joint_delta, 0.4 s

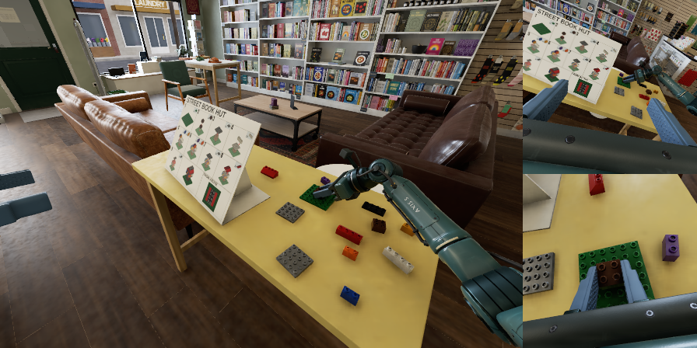R joints 52 27 -35 63 -106 63 -41, 670 -178 24, 47 58 -67, 77 -63 -1, 31. L joints 8 33 58 142 -80 91 0, 324 306 289, 78 -60 -18, -59 -80 13, 110. Torso joints 265. Base. Camera 117 3 453, 84 2 -55, 3 -100 0

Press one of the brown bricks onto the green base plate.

R497503497510495499506470 L501502499500500500502500
